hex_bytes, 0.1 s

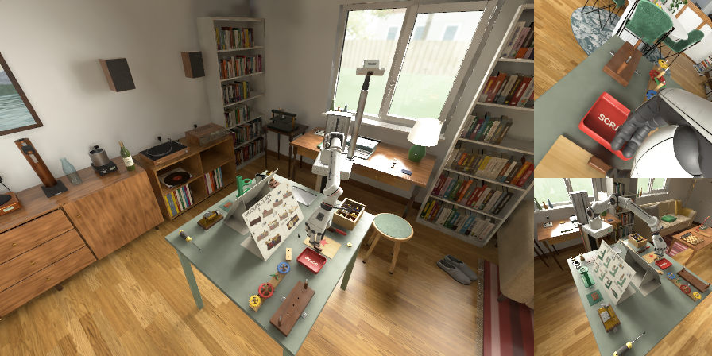R 278 986 840, 3 100 5, -65 6 -76, 25, tips 21 43 177, 34 90 178, 9 90 177, -14 57 94, -30 56 85. Base. Camera 1064, -1 56 83, 100 1 0

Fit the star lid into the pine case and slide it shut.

80E80C86D800800800D05800800800800800800800800800800800800800800800800800800
